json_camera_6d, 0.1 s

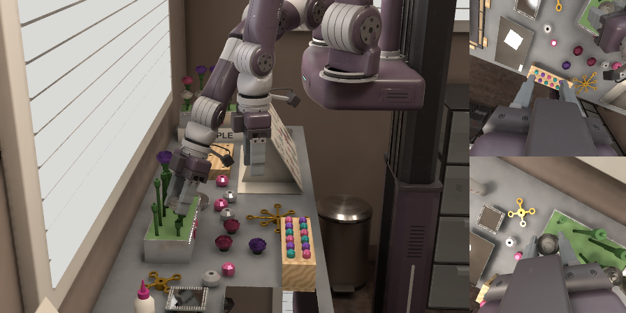R -133 112 1409, -33 94 10, -58 -29 76, 40. L 40 17 1292, 1 93 36, -20 -35 91, 51. Base. Camera 741, 0 -94 -35
{"right": {"position": [-0.133, 0.112, 1.409], "rotation": [-0.748, -0.190, -0.636, -0.577, -0.286, 0.765], "gripper": 0.040}, "left": {"position": [0.040, 0.017, 1.292], "rotation": [-0.979, 0.081, -0.188, -0.205, -0.351, 0.914], "gripper": 0.051}, "base": [0.000, 0.000, 0.000]}

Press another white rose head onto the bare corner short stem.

{"right": {"position": [-0.131, 0.122, 1.415], "rotation": [-0.748, -0.191, -0.636, -0.577, -0.286, 0.765], "gripper": 0.030}, "left": {"position": [0.040, 0.017, 1.292], "rotation": [-0.979, 0.081, -0.188, -0.205, -0.351, 0.914], "gripper": 0.051}, "base": [0.000, 0.000, 0.000]}
